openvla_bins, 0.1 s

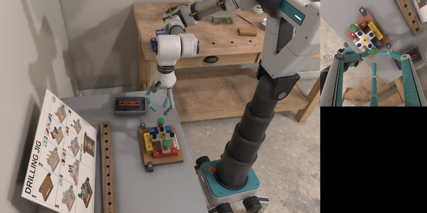R 7 10 1075, -5 70 71, -52 -63 58, 37, tips 0 -25 199, 22 11 199, -21 14 199. Camera 944, 5 -70 -72

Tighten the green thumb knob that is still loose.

129 126 125 128 128 128 55 128 128 128 128 128 128 128 128 128
